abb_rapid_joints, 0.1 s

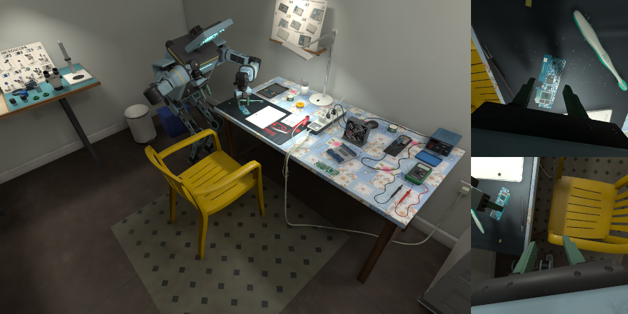R joints 131 55 -70 141 92 -97 -106, 402 -198 175, 34 7 -94, 19 -98 -1, 50. L joints 115 14 -78 88 80 -100 44, 527 21 41, -1 1 -100, 48 88 0, 56. Torso joints 275. Base. Camera 1619 -1244 1035, -52 54 -66, 76 65 -6
T_ROB_R: MoveAbsJ [130.7,55.3,-69.9,141.1,91.5,-97.2,-105.9], vmax, fine, tool0;
T_ROB_R: g_MoveTo 50.4;
T_ROB_L: MoveAbsJ [114.7,13.5,-78.1,88.4,79.7,-99.6,44.2], vmax, fine, tool0;
T_ROB_L: g_MoveTo 55.5;
Set_torso [275.0];
Set_base [0.0,0.0,0.0];

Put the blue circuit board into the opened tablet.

T_ROB_R: MoveAbsJ [130.8,55.3,-69.9,141.1,91.6,-97.2,-105.8], vmax, fine, tool0;
T_ROB_L: MoveAbsJ [113.5,13.7,-78.7,88.7,78.7,-98.8,44.2], vmax, fine, tool0;
Set_base [0.0,0.2,0.0];
